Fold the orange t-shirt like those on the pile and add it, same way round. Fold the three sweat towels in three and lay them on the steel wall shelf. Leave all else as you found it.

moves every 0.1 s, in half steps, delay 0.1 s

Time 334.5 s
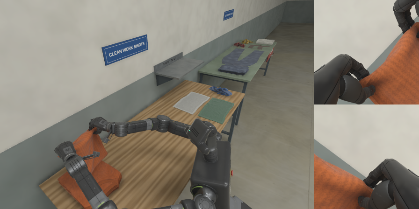C532 R387665459432567530438426527011t513523624i521549625m504550626r487547621l472591609e496678484 L368666417447572544539567437010t518466624i521441626m503442626r487447622l472446609e456671329

B528556454
B526554457
B523549461
B521544465
B519538470
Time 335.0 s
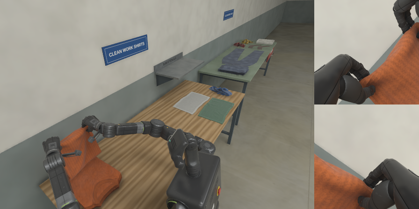C532 R373666467438567541444426537011t513523624i521549625m504550626r487547621l472591609e486678472 L348666429456572553527567431010t518466624i520441626m503442626r487447622l472446609e421671326

B516532475
B512526479
B508519484
B505512491
hold
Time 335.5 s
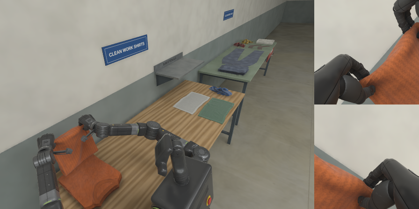C532 R368666472442567546447426542011t513523624i521549625m504550626r487547621l472591609e480678467 L339666435460572556522567429010t519466624i520441626m503442626r487447622l472446609e401671327

hold
hold
hold
hold
hold
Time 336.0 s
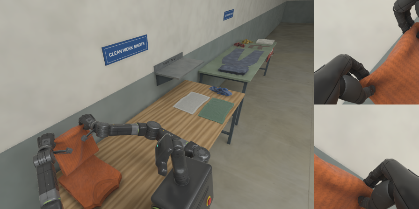C532 R368665472442567546448426542011t513523624i521549625m504550626r487547621l472591609e479678467 L339665436460572556521567429010t519466624i520441626m503442626r487447622l472446609e400671327

hold
hold
hold
R503498500
L503498500
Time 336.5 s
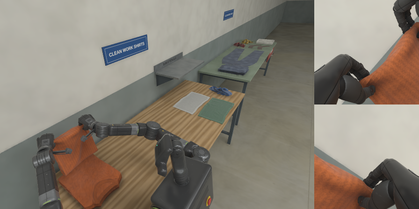C532 R368665472442567546447426542011t513523624i521549625m504550626r487547621l472591609e479678466 L339666435460572556522567429010t519466624i520441626m503442626r487447622l472446609e400671327

hold
hold
R506496500
hold
hold
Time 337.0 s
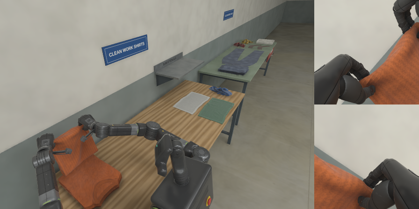C532 R367666471442567546447426542011t513523624i521549625m504550626r487547621l472591609e479678466 L339666435460572556522567429010t519466624i520441626m503442626r487447622l472446609e400671327

hold
hold
hold
hold
hold
hold
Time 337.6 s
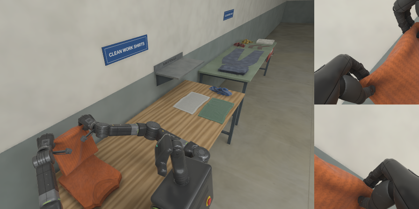C532 R367665471442567546447426542011t513523624i521549625m504550626r487547621l472591609e479678466 L339666435460572556522567429010t519466624i520441626m503442626r487447622l472446609e400671327

hold
hold
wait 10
R492500506501500502500 L494500505501500502500
R479504510 L484502509501498504500
R472510511501500502500 L475508511
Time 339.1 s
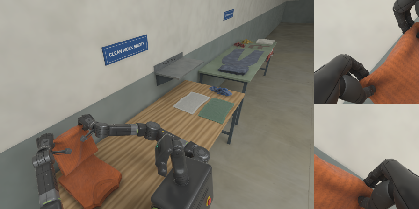C532 R366666472442567546448425541011t513523624i521549625m504550626r487547621l472591609e479678466 L337666436460572557521568429010t519466624i520441626m503442626r487447622l472446609e400672328

R472510511503498503500 L472510511
R475514511e489498481 L475514511501500502500
R476516512e489490478 L478516511503498503500
R479518510500500503500e489490478 L481518508
R482522507e492496481 L482522507503498503500
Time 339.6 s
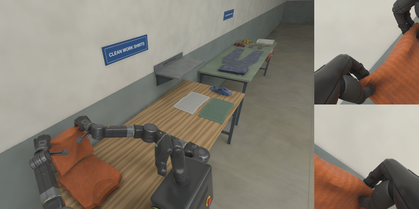C532 R358670475441565547448424540011t513523624i521549625m504550626r487547621l472591609e475678461 L330670439458571557521569430010t519466624i520441626m503442626r487447622l472446609e399676335

R488528508501500502500e491506487 L488526505
R494532505501500502500e495516494 L493532504
R500540500 L500538500
R506546498 L506546498
R512544495 L512544492
